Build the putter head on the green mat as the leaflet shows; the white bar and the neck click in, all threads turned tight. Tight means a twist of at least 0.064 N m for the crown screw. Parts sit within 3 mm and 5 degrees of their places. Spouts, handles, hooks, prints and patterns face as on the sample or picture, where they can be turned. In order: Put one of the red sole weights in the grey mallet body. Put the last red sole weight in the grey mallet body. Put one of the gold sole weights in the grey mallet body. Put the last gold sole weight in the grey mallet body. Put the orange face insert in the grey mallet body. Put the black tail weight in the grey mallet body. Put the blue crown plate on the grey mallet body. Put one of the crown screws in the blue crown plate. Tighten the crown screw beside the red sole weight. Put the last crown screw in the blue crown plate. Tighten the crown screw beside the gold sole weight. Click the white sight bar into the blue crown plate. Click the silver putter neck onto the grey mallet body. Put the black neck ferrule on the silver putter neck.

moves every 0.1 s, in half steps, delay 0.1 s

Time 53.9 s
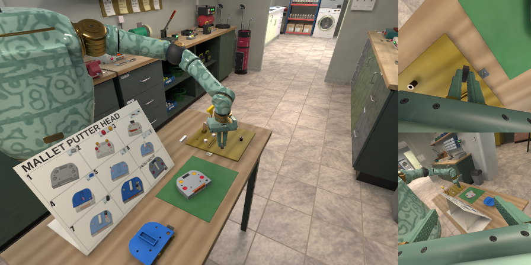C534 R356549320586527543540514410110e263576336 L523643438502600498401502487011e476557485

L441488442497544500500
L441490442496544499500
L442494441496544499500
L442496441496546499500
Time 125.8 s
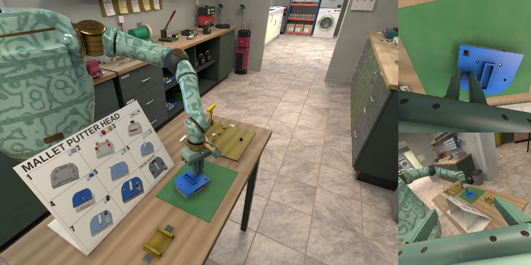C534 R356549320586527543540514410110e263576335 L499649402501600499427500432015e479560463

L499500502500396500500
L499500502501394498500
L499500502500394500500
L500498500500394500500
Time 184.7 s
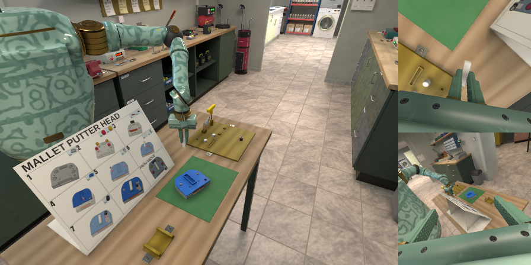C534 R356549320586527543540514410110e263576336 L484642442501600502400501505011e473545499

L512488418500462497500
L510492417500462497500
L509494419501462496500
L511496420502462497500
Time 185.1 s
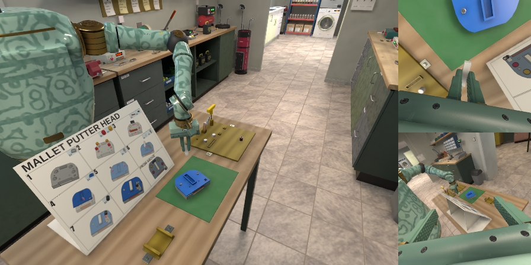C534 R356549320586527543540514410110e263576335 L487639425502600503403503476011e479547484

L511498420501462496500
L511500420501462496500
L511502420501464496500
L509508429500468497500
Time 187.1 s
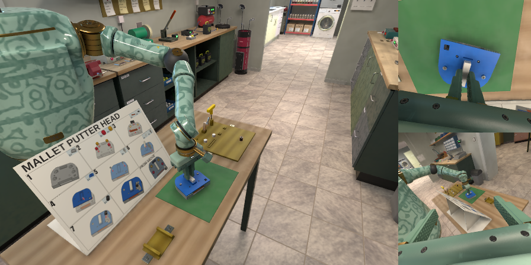C534 R356549320586527543540514410110e263576336 L491646395503600506425506434011e479557454

L500500500490500503500
L500500503489500504500
L500500503492500504500
hold
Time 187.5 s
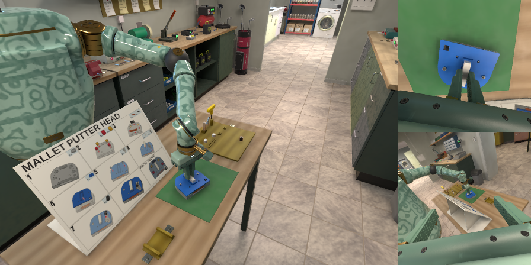C534 R356549320586527543540514410110e263576336 L491646395502600500425501434011e479558457

L499500502497500500500
hold
hold
L500504500
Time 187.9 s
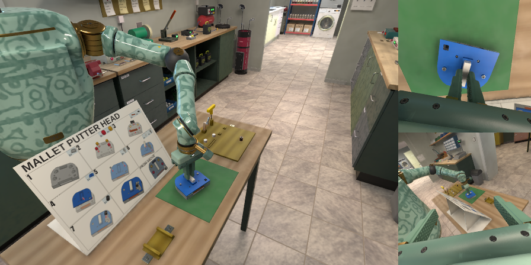C534 R356549320586527543540514410110e263576336 L491646395501600498425499434011e480558459

L500510500
L500514500
L500514500
L499516502
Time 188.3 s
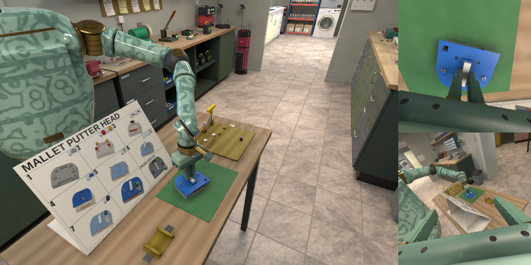C534 R356549320586527543540514410110e263576335 L491648395501600498425500434011e479559458

L500522503502500501500
L500528503
L499530502
L499532502
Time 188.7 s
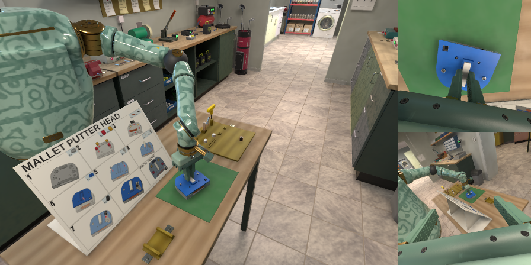C534 R355549320587526543540514410110e263576336 L491648395501600499425500434011e479559457

L499532502500500500500
hold
hold
L499522502
L499514502
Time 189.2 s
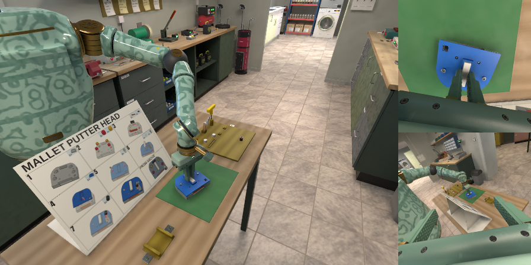C534 R355549321587526543540514410110e263576336 L491648395501600499425500434011e479559458

L500506500
L500498500
L500496500
hold
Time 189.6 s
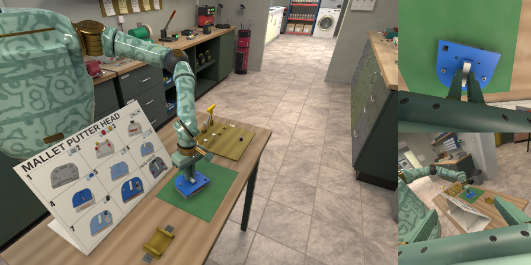C534 R356549320586527543540514410110e263576335 L491648395501600499425500434011e479559458

hold
L499496502500500500510
hold
hold
hold
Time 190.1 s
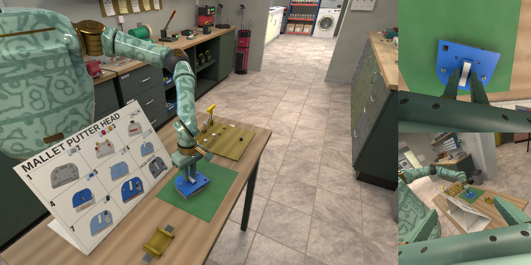C534 R356549320586527543540514410110e263576335 L491647395501600499425500434021e479559458

hold
L500500500
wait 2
L500486500
L498472506500500500505
L491462531500496500500
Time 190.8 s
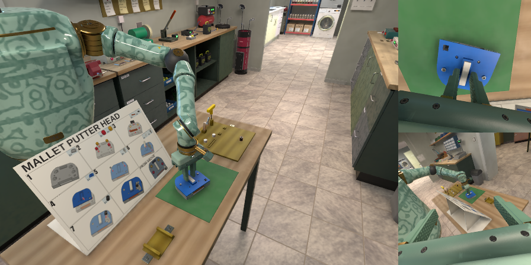C534 R356549320586527543540514410110e263576335 L491646395501600499425500434021e479558458

L482462559502494501500
L475468582500492503500
L473474595500490503500
L472478599502490501500
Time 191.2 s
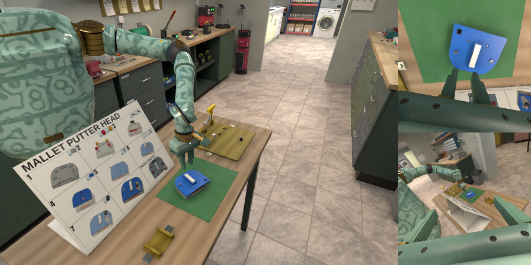C534 R356549320586527543540514410110e263576336 L488639406501600499428500431026e480553471

L474480601503490502500
L478480604502488504500
L487482606502488504500
L498486604503488502500
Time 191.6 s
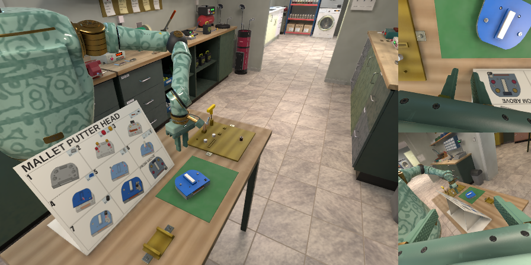C534 R356549320586527543540514410110e263576336 L482634430499600499434499425026e474546496

L511488604503488502500
L526490601503490502500
L539492597502490504500
L549496595503488502500
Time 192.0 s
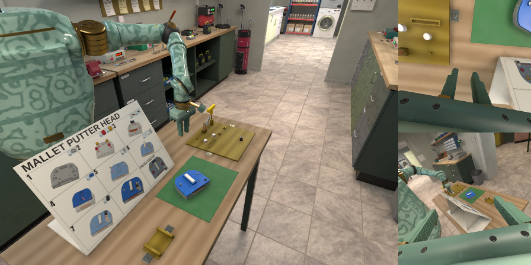C534 R356549320586527543540514410110e263576336 L484632448498600501440499420026e467542508

L556498588502488501500
L561500584502490501500
L563502583502490501500e487498518
L559506578502490501500
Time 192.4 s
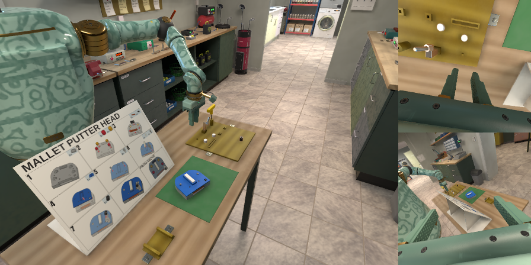C534 R356549320586527543540514410110e263576336 L495632468496600501446499416026e461538516

L552512570502492501500
L532520544503494500500
L511526516
L500518500
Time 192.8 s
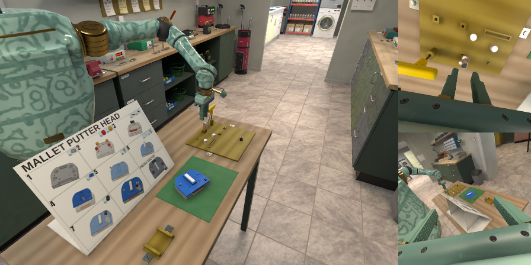C534 R356549320586527543540514410110e264576335 L506634482495600502452499412026e461539516

hold
hold
hold
L500510500500500503500
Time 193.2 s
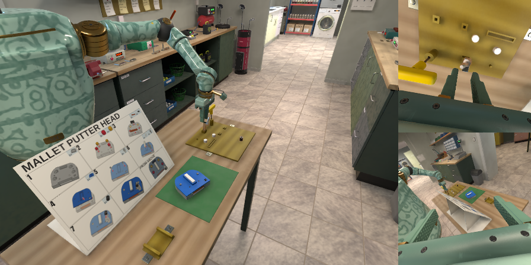C534 R356549320586527543540514410110e264576335 L506637482495600502452500412026e462539515

L500520500502502504500
L501526498502502504500
L501528498502500504500
L502524501
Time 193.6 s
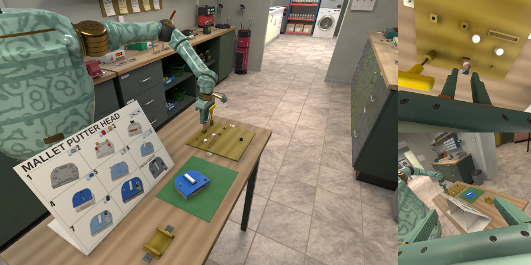C534 R356549320586527543540514410110e264576335 L506640481493600503451499413026e464541513

L499518502
hold
hold
hold
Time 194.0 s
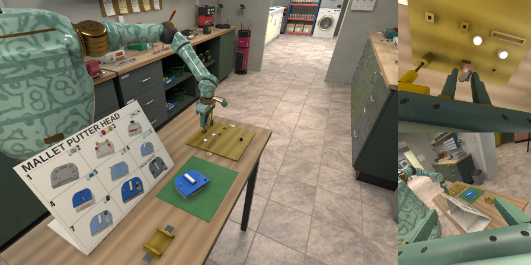C534 R356549320586527543540514410110e264576335 L506644482492600504452499412026e466542510

L500500500500500500480
hold
L500500500
hold
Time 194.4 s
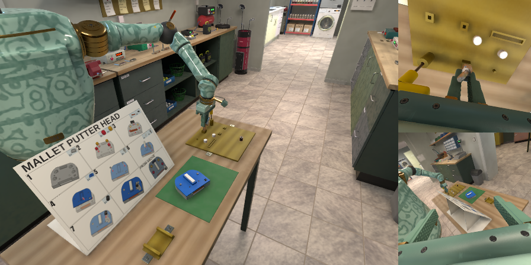C534 R356549320586527543540514410110e264576335 L506644482492600504452499412013e466542510

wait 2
L501486498
L502470494
L503454472498504499500
L504450445497506498500
L500460417497508498500
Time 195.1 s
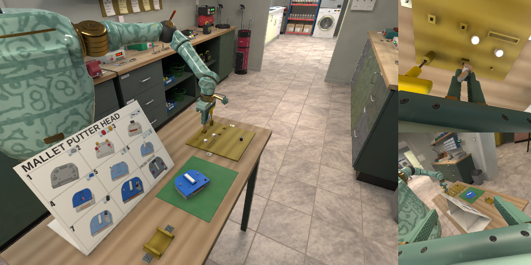C534 R356549320586527543540514410110e264576335 L506637478492600503450499413013e465541512

L498474398494512498500
L497484392494512498500
L497486392494512498500e531512453
L495488391492512497500e534506445
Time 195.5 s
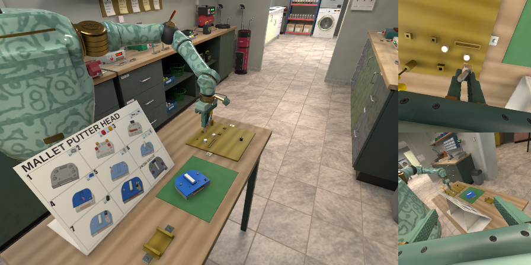C534 R356549320586527543540514410110e264576335 L506632460494600501444498417013e468543507

L497492392492512497500e533510437
L498494390494514495500
L495500391495514496500
L496502389492512497500
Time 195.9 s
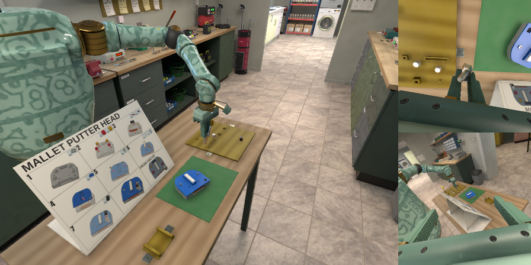C534 R356549320586527543540514410110e263576336 L506631437496600497437495423013e475545494

L496504389492512497500
L497506392494512495500
L497510392494512495500
L497514402495510496500
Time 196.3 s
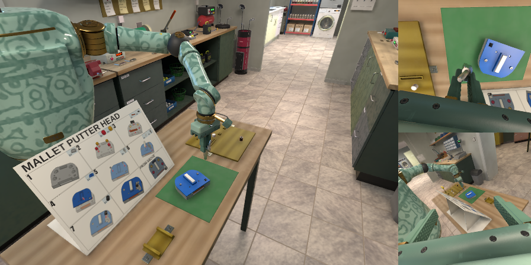C534 R356549320586527543540514410110e263576336 L506632413498600493430494429013e480549477

L498520420495510496500
L498526456
L498528486
L500516500
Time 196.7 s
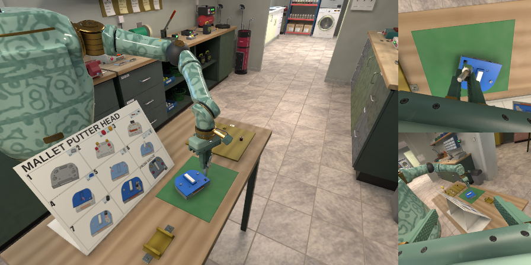C534 R356549320586527543540514410110e263576336 L505636396500600491425494434013e481553463

hold
hold
L499500502
hold
